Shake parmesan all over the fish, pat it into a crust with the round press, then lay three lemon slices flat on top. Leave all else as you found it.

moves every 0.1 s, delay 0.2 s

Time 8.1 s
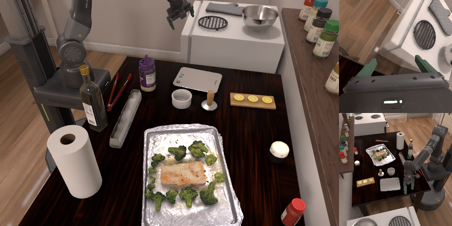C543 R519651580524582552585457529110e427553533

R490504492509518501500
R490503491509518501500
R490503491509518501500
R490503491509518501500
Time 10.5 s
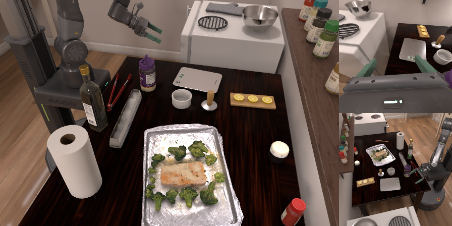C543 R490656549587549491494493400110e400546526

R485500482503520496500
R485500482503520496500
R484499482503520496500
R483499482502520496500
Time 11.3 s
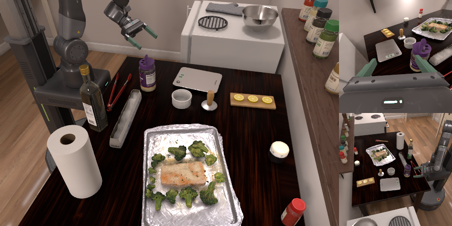C543 R476655534573541445438505422110e404547533

R488506481495520499500
R492509482495520499500
R494511483494520499500
R495512484494519500500
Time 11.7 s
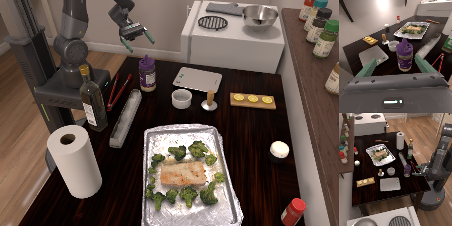C543 R470657525553535423417504444110e412550539

R497512486494518500500
R498509490496514500500
R499506494497508500500
R499502496498504500500
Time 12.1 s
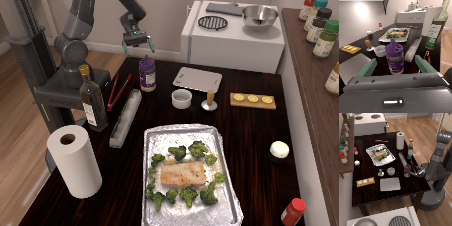C543 R468663519530528409405501469110e428557548

hold
hold
hold
hold
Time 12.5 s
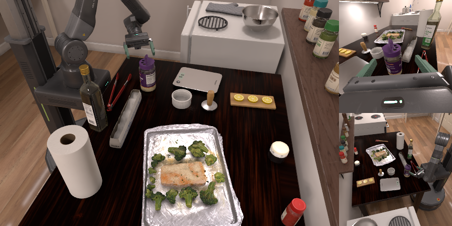C543 R468664518525525406403500475110e433560549

R499500499
hold
R499499499
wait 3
R501506496
R504512493
R508521488
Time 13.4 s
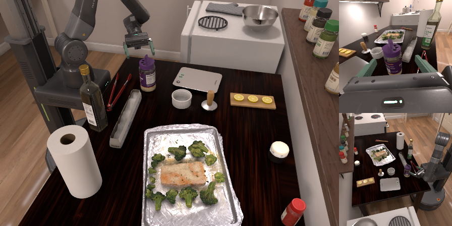C543 R468663518525526407403500474110e432559549

R511528482501500500495
R512527476
R510521473500500500495
R509515471
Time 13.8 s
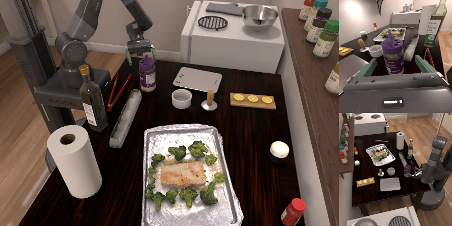C543 R471672513525526407403500475110e442565551

R507511472500500500495
R504506479
R502503487501500500495
R501501494
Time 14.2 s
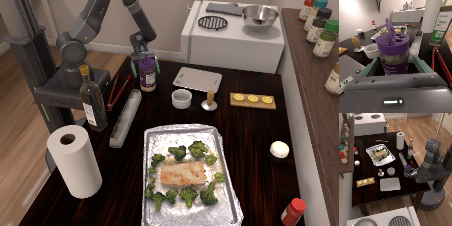C543 R476680501524526406403500475100e453571547

R500500498500500500495
hold
R499500500500500500495
hold
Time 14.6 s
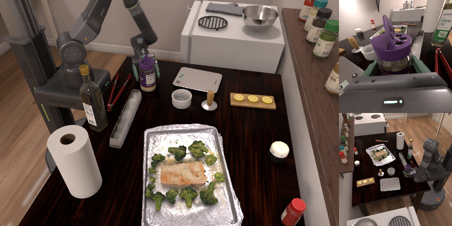C543 R476681497524526407403500475090e454572545

R499499499500500500495
hold
R499499500500500500495
R499500500
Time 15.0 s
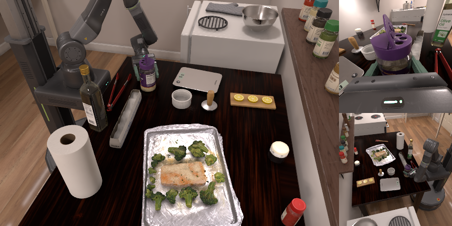C543 R476681497524526407403500475080e454572545

R499500499500500499495
hold
R500500499500499500495
R500500500500499500504
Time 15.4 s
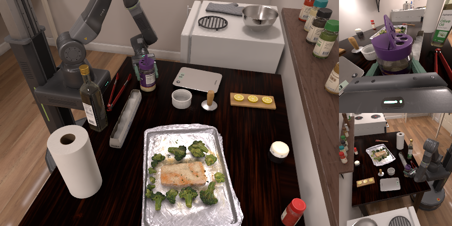C543 R476681497524526406403500475075e454572545

hold
hold
R499500499
hold
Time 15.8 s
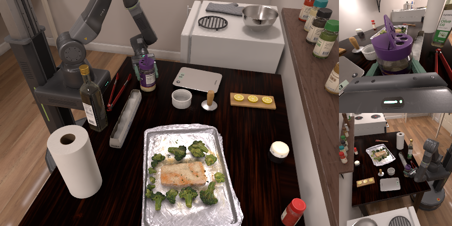C543 R476681498525526407403500474075e454572545

R499498499
R499493499
R501484499500500501500
R504471498499499502500
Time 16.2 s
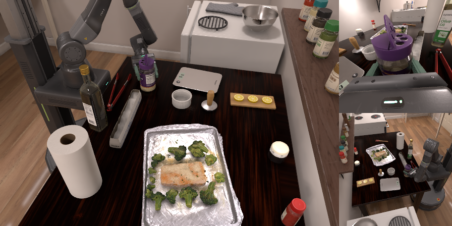C543 R476680497525526407403500474075e454571545

R513464494498498503500
R528468487498496505500
R539475480497494507500
R543479473496494508500
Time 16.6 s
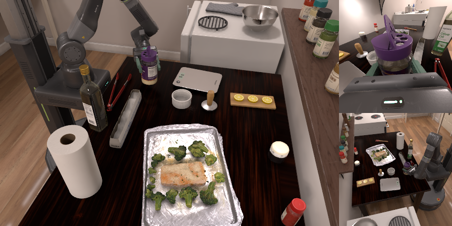C543 R481668496526526407404495472075e444563539

R540481467495494509500
R535483461495494510500
R530485457495495510500
R524487453495496510500
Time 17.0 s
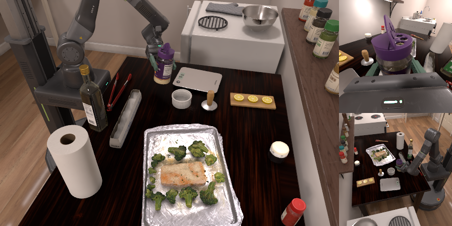C543 R499659483530524408408481465075e442560529

R518489450495496511500
R513490448494495512500
R509491446494495512500
R505492446494495512500
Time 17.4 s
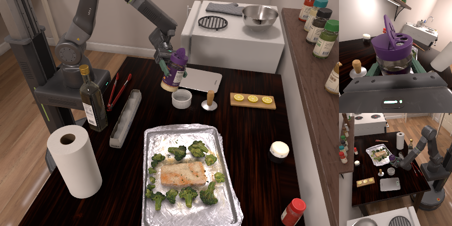C543 R509654462532522408415463461075e442559518

R503493446494495512500
R500495445494495512500
R498497445494495512500
R497499446493494512500
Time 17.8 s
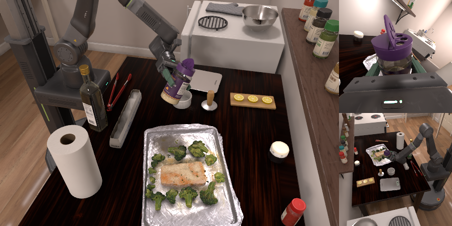C543 R512650438535520409427445460075e441559507

R496502446493494512500
R496504446493495512500
R495507446494495511500
R494509447494494511500
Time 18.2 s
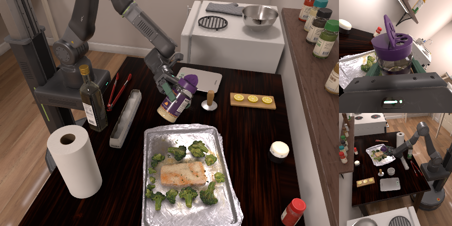C543 R511650413539518410442428461075e441561495

R493512448494495511500
R493516449494496510500
R492519450494496509500
R491522451494496508500
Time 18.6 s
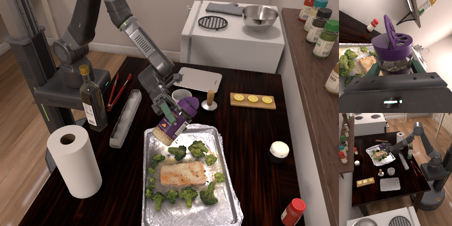C543 R508654390543516411458417464075e444567482

R490524453495497508500
R490526456495497507500
R490524464496498505500
R493519475498499503500
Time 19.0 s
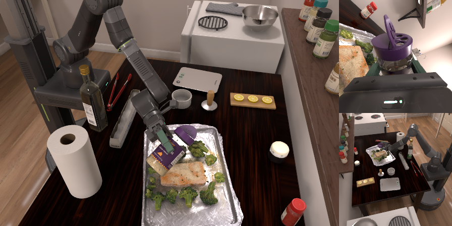C543 R504664368546515412471409470075e447577466

R496511487499499502500
R497505495
hold
hold
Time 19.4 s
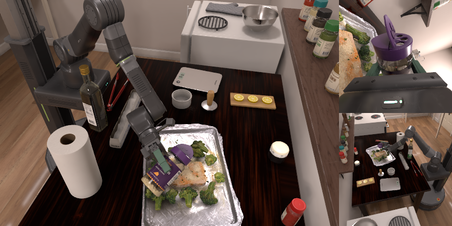C543 R502671358547514413476407472075e448586457

hold
hold
hold
R500498503
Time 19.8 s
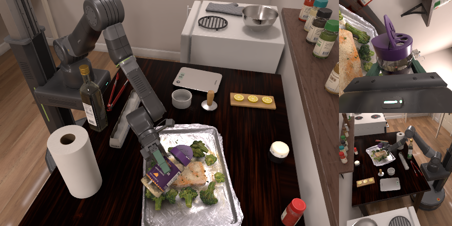C543 R502671358547514413476407472075e448586456

hold
hold
hold
R498494499496499507500
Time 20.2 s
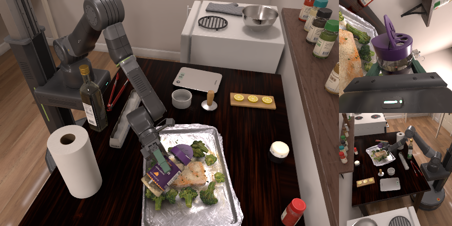C543 R502671358547514413476407472075e448586457

R497489497491498515500
R497482495486496523500
R498478495482495530500
R499476496480495534500
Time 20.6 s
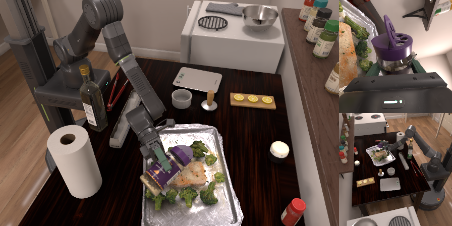C543 R501668357547514413492402480075e447585457

R501478498480495535500
R504482501479495535500
R507487504479495535500
R511492506479496535500
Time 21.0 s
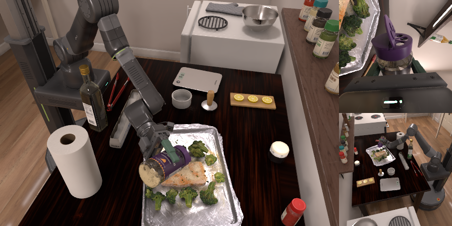C543 R502659355547512413542410510075e444581459

R513497508480496534500
R516504510480496535500
R518508512480496534500
R518510512482496531500
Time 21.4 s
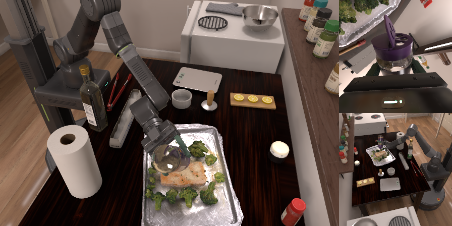C543 R507657357547510412579451537075e445580461

R517501511485497525500
R518457509490499514500
R521426508494500504500
R523481506499499500500
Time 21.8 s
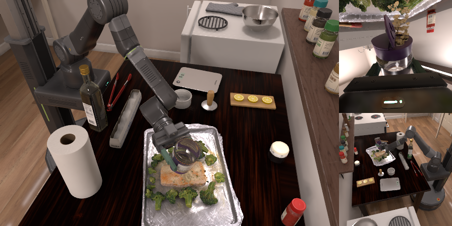C543 R515658362547509412588498547075e450583462

R523552503502499501500
R514517499500500500500
R500447499498500499500
R492482499500500500500
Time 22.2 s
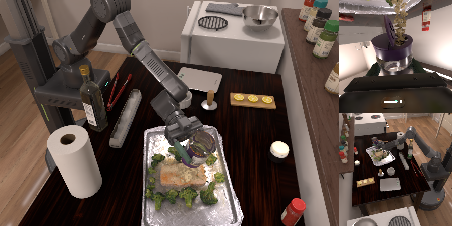C543 R525657363547509412588500547075e453583465

R493553496502500501500
R488519495500500500500
R476448498498500499500
R468482500500500500500
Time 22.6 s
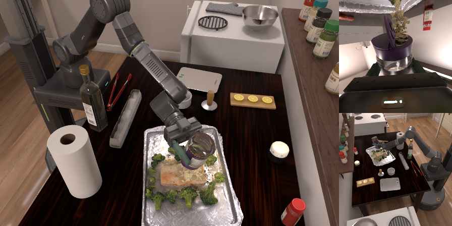C543 R523657361547508412588500547075e452583464

R471553497502500501500
R478518497500500500500
R479449503498500499500
R477484505500500500500
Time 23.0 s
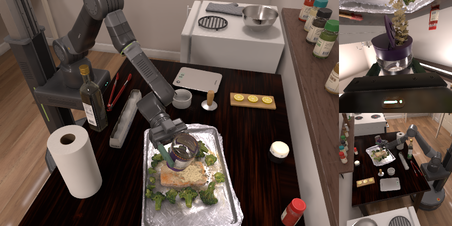C543 R511657360547508412588500548075e448580463

R482553502503500502500
R496517502500500501500
R505449506498500499500
R509484509500500500500
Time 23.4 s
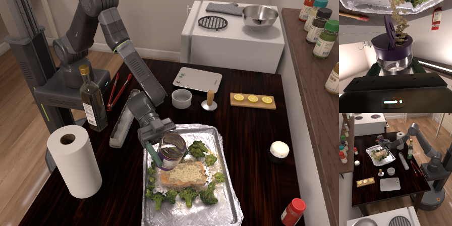C543 R504656361547509412588500548075e444577463

R513552506502500501500
R521518502500500500500
R525449504498500499500
R526484507501500500500
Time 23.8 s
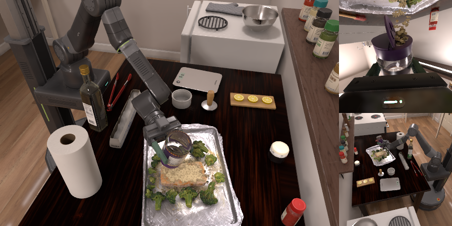C543 R509657363547508412588500547075e446578464

R528552504503500501500
R524518499500500500500
R515448500498500499500
R508482500500500500500
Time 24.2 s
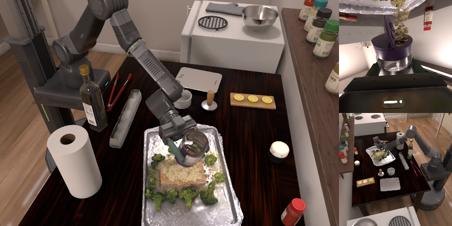C543 R521657364547509412588500547075e451581465

R509553498502499502500
R501519495500499501500
R486448498498500499500
R477482499500500499500
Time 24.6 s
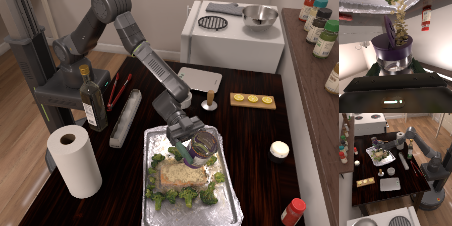C543 R526657363547509412588501548075e453584465

R479553496502500501500
R480519495500500501500
R473449500498500499500
R467483502501501499500
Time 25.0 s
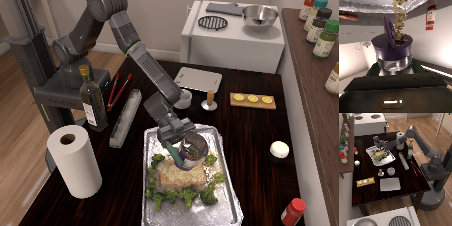C543 R518657361547508412588501548075e450582464

R472553500503500501500
R485518499500500501500
R491449504497500499500
R492483508500500500500
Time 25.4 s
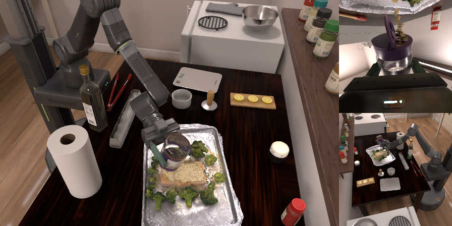C543 R506657360548509412588500548075e445578463

R497552505502500501500
R510517503500500500500
R519449506498500499500
R521483508501500500500
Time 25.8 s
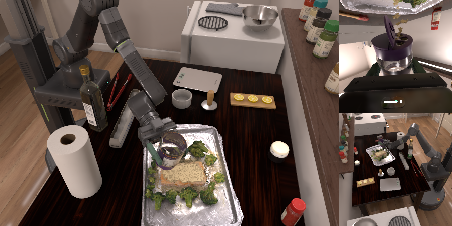C543 R505657362547508412588500548075e444577464

R522560505503500501500
R517565501
R505524501
hold
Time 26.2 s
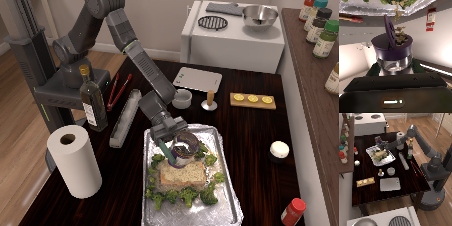C543 R514660364547509412588500547075e449580465

hold
hold
hold
hold
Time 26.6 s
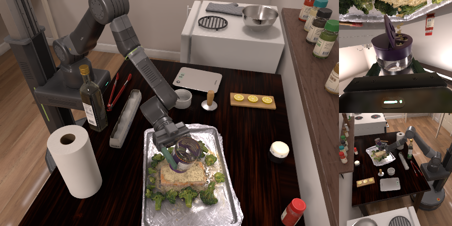C543 R514662364547508412588500547075e451584463

hold
hold
hold
hold
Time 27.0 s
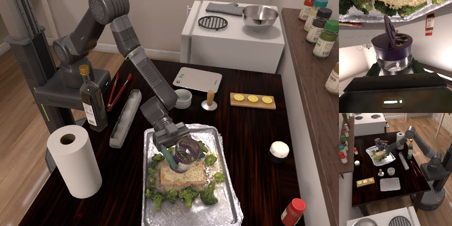C543 R515662364547508412588500547075e451584463

hold
hold
hold
hold
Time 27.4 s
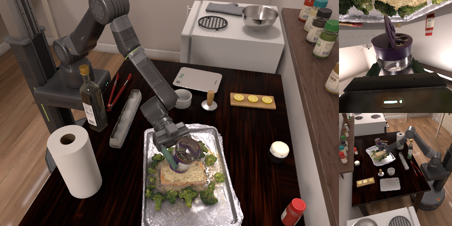C543 R515662364547509412588500547075e451584463

hold
hold
hold
hold
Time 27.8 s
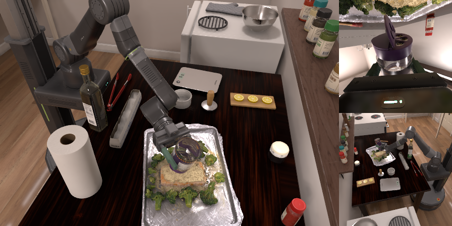C543 R515662364547509412588500547075e451584463

R495495498504501494500
R490492495508502486500
R485489491513502477500
R481488488518503470500
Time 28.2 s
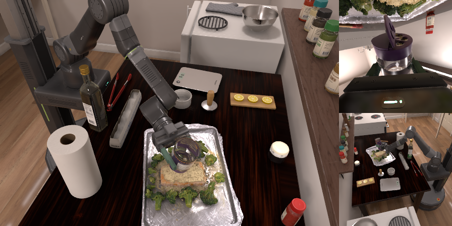C543 R513661363547509412588492546075e451583463

R480489488520504467500
R482494490520504466500
R486500493519505465500
R488504495519505466500
